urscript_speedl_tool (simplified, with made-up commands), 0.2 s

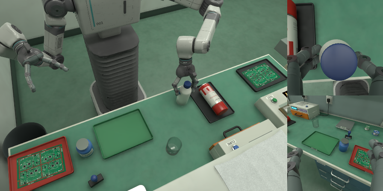R -362 617 494, 69 39 -62, -63 -11 -77, 126, tips 0 -75 146, 12 74 147, -12 74 147. L 235 788 565, 13 90 -40, -95 0 -31, 62, tips 0 45 146, 12 -34 147, -12 -34 147. Camera 886, 3 83 56, 100 -3 0

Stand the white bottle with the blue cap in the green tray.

right: speedl(in_tool([0.000, 0.000, 0.000, 0.00, 0.00, 0.00]), a=5)
right: rq_move(0)
right: set_thumb([0.000, 0.000, 0.000])
right: set_index([0.000, 0.000, 0.000])
right: set_middle([0.000, 0.000, 0.000])
left: speedl(in_tool([0.000, 0.000, 0.000, 0.00, 0.00, 0.00]), a=5)
left: rq_move(141)
left: set_thumb([0.000, -0.016, 0.000])
left: set_index([0.000, 0.014, 0.000])
left: set_middle([0.000, -0.007, 0.000])
